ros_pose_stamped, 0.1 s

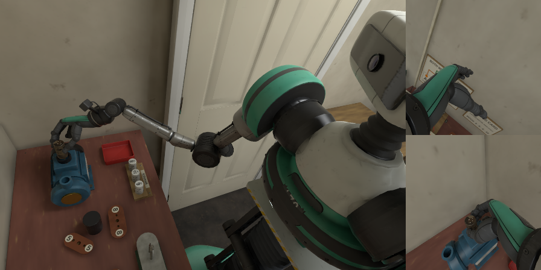R 556 -475 1051, 54 46 -70, 64 -77 0, 22, tips 15 29 124, 23 66 125, 5 66 125, -10 41 57, -22 41 51. L 505 162 1429, 70 -65 -30, -69 -71 -8, 96, tips 15 12 123, 21 -106 124, 4 -106 125, -13 -107 122, -28 -104 102. Base. Camera 419 119 1671, -39 -61 -69, -91 38 18
right_pose: {position: {x: 0.5557, y: -0.4754, z: 1.0508}, orientation: {x: -0.868, y: -0.315, z: -0.361, w: 0.132}}
right_gripper: {position: 0.0221}
right_thumb: {thumb_x: 0.0149, thumb_y: 0.0289, thumb_z: 0.1238}
right_index: {index_x: 0.0235, index_y: 0.0656, index_z: 0.1252}
right_middle: {middle_x: 0.0055, middle_y: 0.0664, middle_z: 0.1246}
right_ring: {ring_x: -0.0103, ring_y: 0.0413, ring_z: 0.0565}
right_little: {little_x: -0.0217, little_y: 0.0412, little_z: 0.0514}
left_pose: {position: {x: 0.5052, y: 0.1622, z: 1.4295}, orientation: {x: 0.738, y: -0.325, z: 0.559, w: 0.193}}
left_gripper: {position: 0.0960}
left_thumb: {thumb_x: 0.0150, thumb_y: 0.0120, thumb_z: 0.1231}
left_index: {index_x: 0.0211, index_y: -0.1056, index_z: 0.1242}
left_middle: {middle_x: 0.0040, middle_y: -0.1062, middle_z: 0.1253}
left_ring: {ring_x: -0.0126, ring_y: -0.1069, ring_z: 0.1215}
left_little: {little_x: -0.0281, little_y: -0.1044, little_z: 0.1022}
base: {forward: 0.0000, left: 0.0000, turn_left: 0.000}

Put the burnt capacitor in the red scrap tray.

right_pose: {position: {x: 0.5554, y: -0.4750, z: 1.0592}, orientation: {x: -0.868, y: -0.315, z: -0.361, w: 0.132}}
right_gripper: {position: 0.0077}
right_thumb: {thumb_x: 0.0194, thumb_y: 0.0629, thumb_z: 0.1085}
right_index: {index_x: 0.0208, index_y: 0.0468, index_z: 0.1182}
right_middle: {middle_x: 0.0053, middle_y: 0.0497, middle_z: 0.1172}
right_ring: {ring_x: -0.0102, ring_y: 0.0432, ring_z: 0.0557}
right_little: {little_x: -0.0213, little_y: 0.0411, little_z: 0.0514}
left_pose: {position: {x: 0.5042, y: 0.1632, z: 1.4294}, orientation: {x: 0.738, y: -0.324, z: 0.559, w: 0.193}}
base: {forward: -0.0001, left: 0.0000, turn_left: 0.000}
